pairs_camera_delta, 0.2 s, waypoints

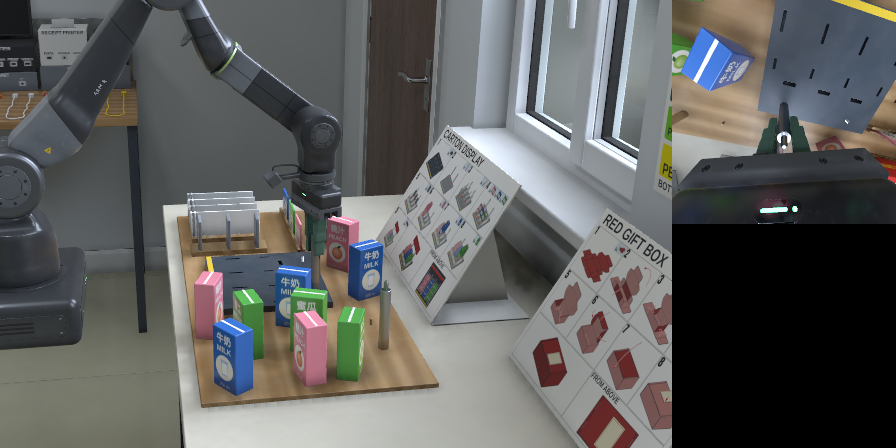R -39 42 1765, -2 94 35, -51 -31 80, 17. Base. Camera 1575, 2 -94 -35

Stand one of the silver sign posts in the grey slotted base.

position x=+1 y=+1 z=+0 grip=+15 | base forward=+0 left=+0 turn_left=+0.0
